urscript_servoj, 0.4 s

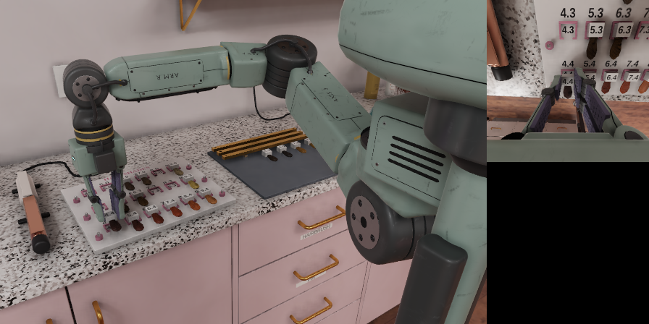R joints 20 109 -89 99 -70 88 78, 662 259 54, -1 0 -100, -1 -100 0, 21. Torso joints 566. Base. Camera 0 416 476, 73 -52 -45, -58 -82 1
servoj([0.3559, 1.9082, -1.5617, 1.7223, -1.2285, 1.5345, 1.3664])
rq_move(210)
set_torso([0.566])
set_base([0.000, 0.000, 0.0000])

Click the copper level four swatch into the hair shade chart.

servoj([0.3641, 1.8890, -1.5788, 1.7454, -1.2528, 1.5057, 1.3669])
rq_move(230)
